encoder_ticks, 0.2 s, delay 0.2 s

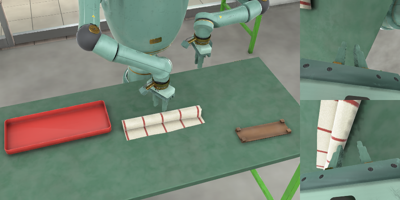R joints 88 22 -116 95 -120 73 -61, 434 -97 61, 0 0 -100, -89 -45 0, 36. L joints 69 40 -86 128 104 -112 28, 325 133 139, -1 0 -100, -99 10 1, 20. Torso joints 379. Base. Camera 1360 -516 1104, -66 27 -70, 37 93 0
3050,2300,726,3124,683,2878,1358,36,2838,2503,1070,3506,3232,771,2363,20,379,0,0,2048

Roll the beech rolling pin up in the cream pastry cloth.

3037,2287,729,3068,702,2868,1317,36,2838,2503,1070,3504,3232,771,2362,20,379,0,0,2048
